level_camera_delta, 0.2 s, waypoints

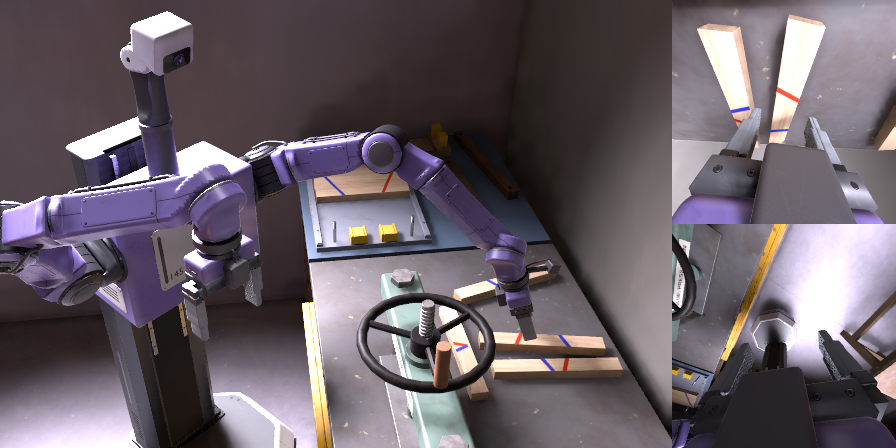R -176 737 830, 0 100 0, -68 0 -73, 94. L 416 1123 1217, 34 94 -2, 9 -1 100, 64. Base. Camera 1197, -1 57 82, 100 1 0

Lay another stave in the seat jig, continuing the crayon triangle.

R500500500 L500543502500500500500
